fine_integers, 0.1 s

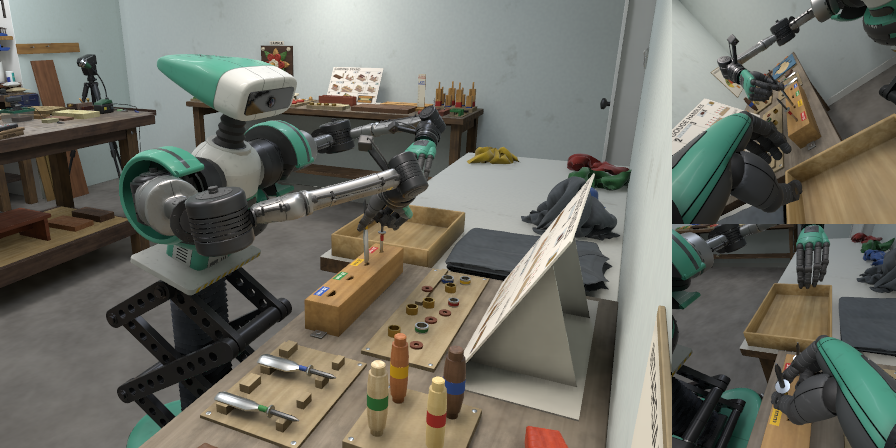R 442 -11 147, -64 2 -77, 6 100 -3, 0, tips 15 38 124, 16 55 125, 6 44 71, -10 40 63, -21 40 57. L 427 291 150, 3 -34 -94, -8 94 -34, 34, tips 15 -22 125, 21 -71 125, 4 -71 126, -12 -72 122, -27 -74 109. Base. Camera 901 -1038 524, -43 84 -32, 89 45 0
44172,-1087,14667,-888,-24452,57,0,1498,3793,12385,1625,5473,12508,636,4381,7090,-956,4040,6285,-2137,4000,5683,42729,29083,14960,-1336,30789,-5443,3430,1520,-2195,12457,2100,-7133,12530,402,-7118,12555,-1245,-7221,12164,-2743,-7433,10920,0,0,0

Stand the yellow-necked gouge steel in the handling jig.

43984,-1030,14228,-884,-24451,63,0,1574,3982,12296,1700,5277,12438,636,4379,7013,-956,4114,6208,-2117,4002,5675,42743,29091,14976,-1337,30788,-5441,3422,1480,-2239,12496,2097,-7173,12542,405,-7137,12561,-1247,-7226,12167,-2738,-7453,10930,1,-2,0
